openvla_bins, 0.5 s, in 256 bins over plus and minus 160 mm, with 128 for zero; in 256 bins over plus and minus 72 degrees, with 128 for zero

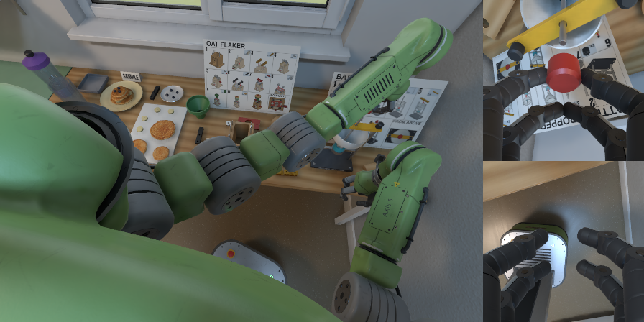R 363 111 679, -1 43 90, 93 34 -15, 27, tips 18 -22 147, 18 21 147, -18 21 146, -18 -21 147. L 408 -185 655, 23 17 96, -80 -53 28, 26, tips 18 21 146, 18 -21 146, -18 -6 141, -18 6 141. Base. Head 27 62. Camera 1566, 0 -47 -88

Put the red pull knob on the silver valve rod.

128 128 128 128 128 128 55 128 128 128 128 128 128 128 128 128 128 128 128 125 134 129 128 128 128 22 128 128 128 128 128 128 128 128 128 128 128 128 128 128 128 128 128
